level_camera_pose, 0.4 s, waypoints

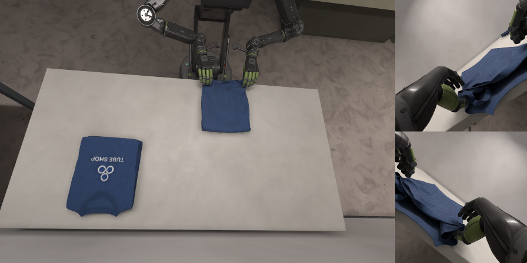R 146 894 592, 13 77 -63, 15 -64 -75, 33, tips 15 23 124, 21 71 125, 4 71 125, -13 71 122, -28 73 109. L 357 893 592, -7 77 -63, 11 63 77, 32, tips 15 -23 124, 21 -70 125, 4 -71 125, -12 -71 122, -28 -73 109. Base. Camera 1740, 9 95 31, 100 -10 0
R536724398513577437515436425033t500500500i500500500m500500500r500500500l500500500 L589723398493577437511563577032t500500500i500500500m500500500r500500500l500500500 B500500500

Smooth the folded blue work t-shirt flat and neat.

R536723404513578439515437423033t500499500m500500499 L589723404492579439512562578032
